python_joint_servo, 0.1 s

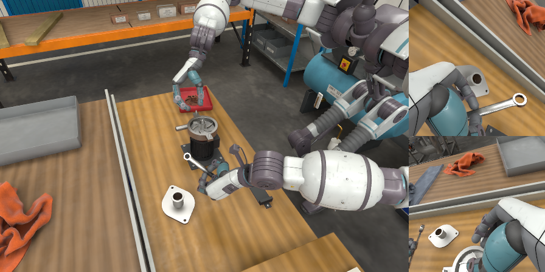R joints 136 45 -105 103 84 -43 95, 814 -33 948, -11 69 -71, 92 -20 -33, 30, tips 21 33 153, 30 83 155, 6 84 155. L joints 106 57 -79 92 96 -45 88, 853 211 844, 2 -90 -44, -70 -33 64, 1, tips 24 -41 133, 28 -70 135, 9 -56 79. Torso joints 319. Base. Camera 1071 723 1528, -27 -68 -68, -93 36 2
right.servo_j([2.382, 0.779, -1.839, 1.791, 1.469, -0.755, 1.654])
right.gripper.move(0.030)
right.move_thumb(0.021, 0.033, 0.153)
right.move_index(0.030, 0.083, 0.155)
right.move_middle(0.006, 0.084, 0.155)
left.servo_j([1.854, 1.000, -1.385, 1.603, 1.668, -0.785, 1.536])
left.gripper.move(0.001)
left.move_thumb(0.024, -0.041, 0.133)
left.move_index(0.028, -0.070, 0.135)
left.move_middle(0.009, -0.056, 0.079)
torso.move(0.319)
base.move(0.000, 0.000, 0.000)

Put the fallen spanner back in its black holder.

right.servo_j([2.313, 0.714, -1.794, 1.707, 1.599, -0.689, 1.706])
left.servo_j([1.801, 1.037, -1.319, 1.599, 1.868, -0.752, 1.572])
left.gripper.move(0.000)
left.move_thumb(0.025, -0.047, 0.131)
left.move_index(0.028, -0.066, 0.133)
